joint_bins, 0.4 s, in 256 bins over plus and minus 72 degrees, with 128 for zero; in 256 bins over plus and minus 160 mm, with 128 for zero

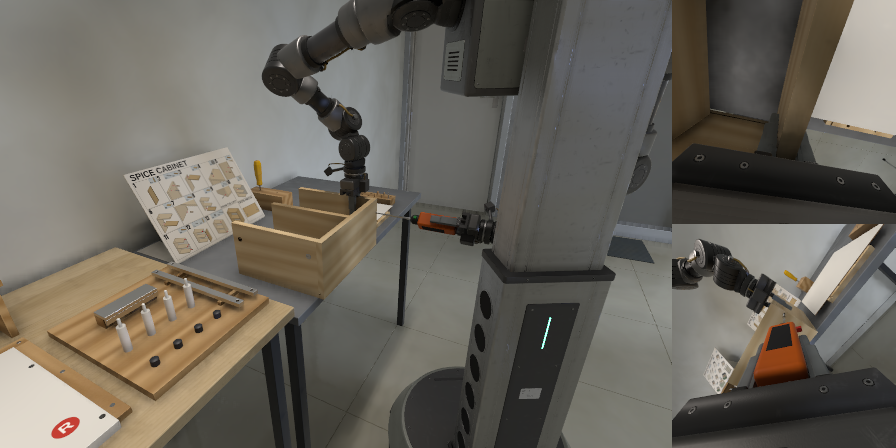R joints 7 7 -112 67 53 17 -107, 197 136 854, 48 88 0, 62 -34 -71, 42. L joints 60 54 -114 109 -47 -30 17, 323 365 844, 0 0 -100, 88 -48 0, 16. Torso joints 917. Base. Camera -754 423 1279, 92 0 -40, -1 -100 -3

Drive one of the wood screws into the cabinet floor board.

129 124 129 124 126 127 130 74 128 128 128 128 128 128 128 0 128 128 128 128
